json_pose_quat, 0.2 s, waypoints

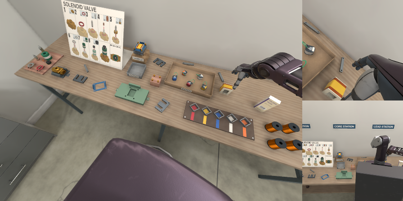R 629 -118 802, 0 0 -100, 98 20 0, 81, tips 13 -11 103, 20 89 104, 5 90 105, -9 34 56, -18 32 50. Base. Camera 108 33 1233, 42 26 -87, 53 -85 0
{"arm": {"position": [0.629, -0.118, 0.802], "rotation": [0.000, -0.632, -0.775, -0.001], "gripper": 0.081, "thumb": [0.013, -0.011, 0.103], "index": [0.020, 0.089, 0.104], "middle": [0.005, 0.090, 0.105], "ring": [-0.009, 0.034, 0.056], "little": [-0.018, 0.032, 0.050]}, "base": [0.000, 0.000, 0.000]}

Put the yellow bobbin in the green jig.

{"arm": {"position": [0.629, -0.118, 0.790], "gripper": 0.063, "thumb": [0.013, 0.001, 0.104], "index": [0.020, 0.074, 0.105], "middle": [0.005, 0.078, 0.105]}}
